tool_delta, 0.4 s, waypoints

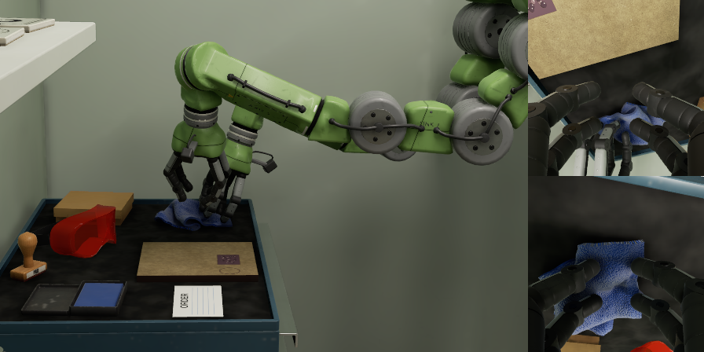R -90 486 1683, -33 94 -9, 27 0 -96, 26, tips 19 -21 146, 18 21 147, -18 21 146, -18 -21 147. L -114 409 1534, -6 95 31, -97 -12 19, 27, tips 19 22 146, 18 -22 147, -18 -21 147, -18 21 146. Camera 518, 1 24 97, 100 -2 0

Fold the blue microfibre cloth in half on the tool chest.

R499508491500500500502t500499501i500500500m500499500r500500500 L500500500500500500501t500500501i500499500m500500500r500500500
